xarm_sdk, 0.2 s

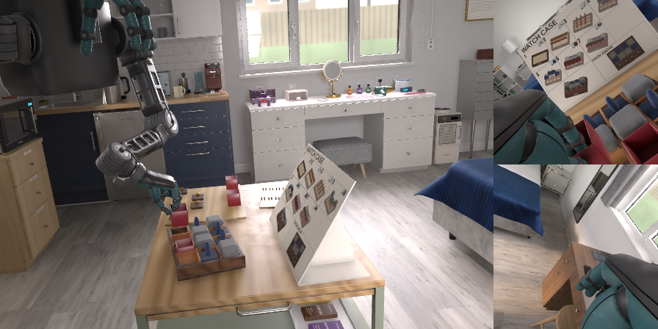R 598 -448 607, 0 0 -100, 100 0 0, 96, tips 15 -12 123, 21 106 124, 4 106 125, -13 107 122. L 329 -19 142, 8 17 -98, -76 -63 -17, 0, tips 15 -40 124, 24 -53 125, 6 -54 125, -10 -42 56. Base. Camera 1032 -936 590, -42 87 -28, 91 41 -7
right.set_servo_cartesian([597.8, -448.2, 606.7, -179.9, -0.1, 90.1])
right.set_gripper_position(850)
right.move_thumb(15.0, -12.0, 123.1)
right.move_index(21.1, 105.6, 124.2)
right.move_middle(4.0, 106.3, 125.3)
right.move_ring(-12.5, 106.7, 121.6)
left.set_servo_cartesian([328.9, -18.9, 141.7, -170.3, 4.6, -49.3])
left.set_gripper_position(0)
left.move_thumb(15.1, -39.6, 124.1)
left.move_index(23.6, -53.0, 125.3)
left.move_middle(6.5, -53.5, 125.1)
left.move_ring(-9.8, -42.2, 55.8)
base.move(0.0, 0.0, 0.0)

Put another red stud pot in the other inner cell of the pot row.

right.set_servo_cartesian([597.9, -447.8, 606.4, -179.9, -0.1, 90.1])
right.move_thumb(14.9, -12.0, 123.1)
left.set_servo_cartesian([332.2, -29.1, 122.8, -170.0, 4.5, -48.9])
left.move_thumb(16.2, -50.5, 119.9)
left.move_index(22.6, -46.7, 122.7)
left.move_middle(5.9, -47.7, 122.4)
left.move_ring(-9.8, -42.2, 55.7)
base.move(-0.1, -0.2, 0.0)
